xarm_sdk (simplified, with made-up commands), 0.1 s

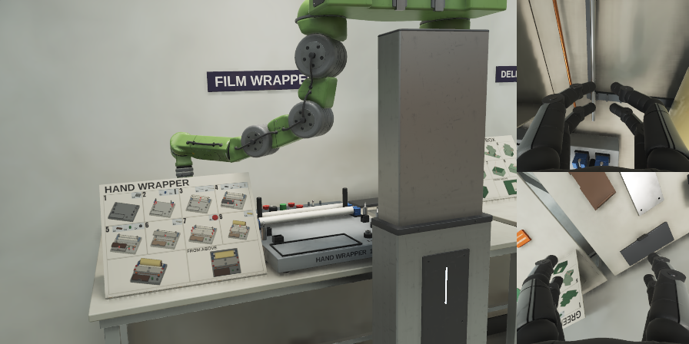R 498 -491 314, 0 0 -100, 56 83 0, 126, tips 18 -74 147, 18 74 147, -18 74 147, -18 -74 147. L 421 535 87, -13 0 -99, 99 -6 -13, 21, tips 18 19 147, 18 -18 147, -18 -19 147, -18 19 147. Base. Camera -988 717 462, 94 -29 -15, -30 -95 -4
right.set_servo_cartesian([497.9, -490.5, 314.0, -179.8, -0.2, 145.7])
right.set_gripper_position(850)
right.move_thumb(18.4, -73.8, 146.7)
right.move_index(18.4, 73.7, 146.7)
right.move_middle(-18.4, 73.7, 146.7)
right.move_ring(-18.4, -73.7, 146.7)
left.set_servo_cartesian([420.8, 534.6, 87.0, -172.5, 0.6, 86.5])
left.set_gripper_position(140)
left.move_thumb(18.2, 18.5, 146.9)
left.move_index(18.4, -18.2, 146.8)
left.move_middle(-18.4, -18.7, 146.9)
left.move_ring(-18.4, 18.8, 146.7)
base.move(0.0, 0.0, 0.0)

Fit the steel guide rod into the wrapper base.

right.set_servo_cartesian([497.8, -490.6, 314.1, -179.8, -0.2, 145.7])
left.set_servo_cartesian([404.0, 580.4, 72.3, -171.3, 0.2, 86.0])
left.move_thumb(18.2, 18.7, 147.2)
left.move_index(18.4, -18.6, 146.9)
left.move_middle(-18.4, -17.9, 146.7)
left.move_ring(-18.4, 18.5, 146.0)
base.move(0.1, -0.2, 0.0)
